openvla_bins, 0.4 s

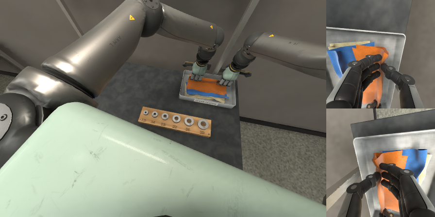R 366 -168 744, 4 26 97, -21 95 -24, 0, tips 0 -9 144, 23 6 145, 0 9 146, -23 7 146. L 205 -202 760, 4 25 97, 22 -95 23, 0, tips 0 9 144, 23 -7 146, 0 -9 146, -23 -6 146. Base. Camera 657, 0 -44 -90

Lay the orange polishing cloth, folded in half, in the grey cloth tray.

132 121 145 128 128 128 0 128 128 128 128 128 128 128 128 128 128 128 128 131 121 144 128 128 128 0 128 128 128 128 128 128 128 128 128 128 128 128 128 128 128
